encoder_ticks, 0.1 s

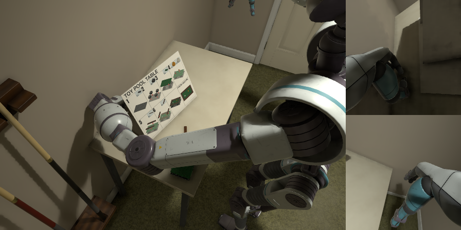R joints 16 73 12 109 68 -72 15, 604 -573 1112, 0 0 -100, 100 0 0, 119, tips 21 -14 152, 30 130 154, 6 130 155. L joints 67 32 -63 53 95 -52 -62, 824 224 748, 1 0 -100, -44 90 0, 10, tips 24 -36 133, 26 -80 135, 9 -54 93. Torso joints 533. Camera 47 690 1866, 39 -46 -80, -77 -64 0
2226,2874,2184,3285,2817,1233,2221,119,21,-14,152,30,130,154,6,130,155,2811,2408,1329,2653,3126,1452,1348,10,24,-36,133,26,-80,135,9,-54,93,533

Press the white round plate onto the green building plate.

2226,2874,2184,3285,2817,1233,2220,119,21,-13,152,30,130,154,6,130,155,2808,2404,1331,2646,3126,1455,1342,10,24,-36,133,26,-80,135,9,-54,93,533
